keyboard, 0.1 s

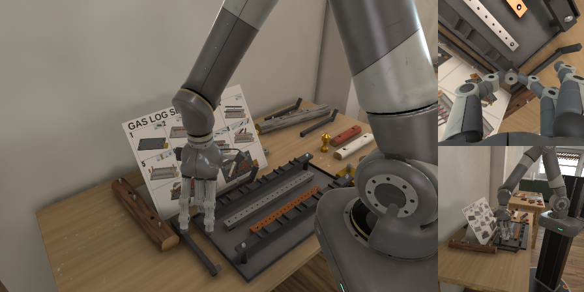R -62 538 592, 0 100 0, -21 0 -98, 24, tips 0 -24 175, 30 95 176, 0 23 177, -30 101 174. Base. Camera 644, -3 54 84, 100 6 0

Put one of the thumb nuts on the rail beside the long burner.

> d1 f2 x15
